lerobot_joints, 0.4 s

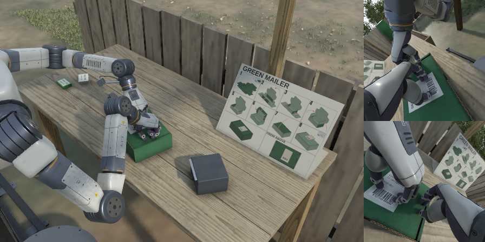R joints 23 18 -34 121 4 -101 42, 498 -119 88, 1 0 -100, 100 -9 1, 13, tips 15 32 124, 24 61 125, 6 61 125, -10 40 66, -21 39 60. L joints 66 26 -75 90 93 -65 -38, 494 -18 90, -6 0 -100, 9 100 0, 35, tips 15 -23 124, 24 -71 125, 7 -73 126, -9 -40 66, -21 -39 60. Torso joints 699. Base. Camera 28 -958 956, 46 61 -64, 80 -61 -1
{"right_j1.pos": 22.8, "right_j2.pos": 18.4, "right_j3.pos": -33.6, "right_j4.pos": 121.5, "right_j5.pos": 4.4, "right_j6.pos": -100.9, "right_j7.pos": 42.1, "right_grip.pos": 14, "right_thumb_x.pos": 14.9, "right_thumb_y.pos": 32.3, "right_thumb_z.pos": 124.5, "right_index_x.pos": 23.5, "right_index_y.pos": 60.6, "right_index_z.pos": 125.4, "right_middle_x.pos": 6.5, "right_middle_y.pos": 61.0, "right_middle_z.pos": 124.9, "right_ring_x.pos": -9.7, "right_ring_y.pos": 40.1, "right_ring_z.pos": 65.9, "right_little_x.pos": -21.1, "right_little_y.pos": 38.8, "right_little_z.pos": 59.7, "left_j1.pos": 65.5, "left_j2.pos": 25.5, "left_j3.pos": -75.5, "left_j4.pos": 89.5, "left_j5.pos": 93.2, "left_j6.pos": -64.7, "left_j7.pos": -38.2, "left_grip.pos": 36, "left_thumb_x.pos": 15.0, "left_thumb_y.pos": -22.5, "left_thumb_z.pos": 124.3, "left_index_x.pos": 23.6, "left_index_y.pos": -71.4, "left_index_z.pos": 125.3, "left_middle_x.pos": 7.3, "left_middle_y.pos": -73.1, "left_middle_z.pos": 126.1, "left_ring_x.pos": -9.4, "left_ring_y.pos": -40.1, "left_ring_z.pos": 65.9, "left_little_x.pos": -21.3, "left_little_y.pos": -39.2, "left_little_z.pos": 59.7, "t1.pos": 698.7, "forward.pos": 0.0, "left.pos": 0.0, "turn_left.pos": 0.0}

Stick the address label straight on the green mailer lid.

{"right_j1.pos": 22.5, "right_j2.pos": 18.3, "right_j3.pos": -33.8, "right_j4.pos": 120.7, "right_j5.pos": 4.8, "right_j6.pos": -100.7, "right_j7.pos": 42.0, "right_grip.pos": 15, "right_thumb_x.pos": 14.8, "right_thumb_y.pos": 31.6, "right_thumb_z.pos": 124.5, "right_index_x.pos": 24.6, "right_index_y.pos": 63.7, "right_index_z.pos": 125.4, "right_middle_x.pos": 7.2, "right_middle_y.pos": 61.5, "right_middle_z.pos": 125.6, "right_ring_x.pos": -9.8, "right_ring_y.pos": 40.0, "right_ring_z.pos": 65.8, "right_little_x.pos": -20.8, "right_little_y.pos": 38.8, "right_little_z.pos": 59.7, "left_j1.pos": 65.6, "left_j2.pos": 25.0, "left_j3.pos": -75.5, "left_j4.pos": 88.3, "left_j5.pos": 93.3, "left_j6.pos": -64.9, "left_j7.pos": -38.8, "left_grip.pos": 36, "left_thumb_x.pos": 15.0, "left_thumb_y.pos": -22.7, "left_thumb_z.pos": 124.3, "left_index_x.pos": 23.8, "left_index_y.pos": -70.9, "left_index_z.pos": 125.6, "left_middle_x.pos": 6.3, "left_middle_y.pos": -74.3, "left_middle_z.pos": 126.2, "left_ring_x.pos": -9.5, "left_ring_y.pos": -40.2, "left_ring_z.pos": 65.1, "left_little_x.pos": -21.1, "left_little_y.pos": -39.2, "left_little_z.pos": 59.8, "t1.pos": 698.2, "forward.pos": 0.0, "left.pos": 0.0, "turn_left.pos": 0.0}
